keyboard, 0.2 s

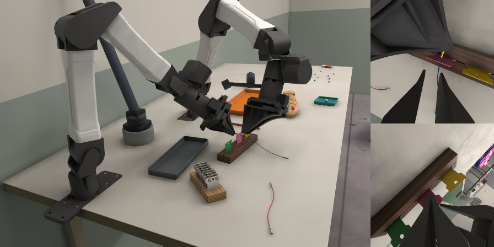R 108 362 828, 81 59 -8, 49 -58 65, 3. L 146 345 802, -30 90 -33, 53 44 72, 20. Camera 409, -3 37 93, 100 7 0

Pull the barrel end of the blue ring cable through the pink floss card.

R> a3 r1 w5 x3 L> d13 r16 s3 k1 l1
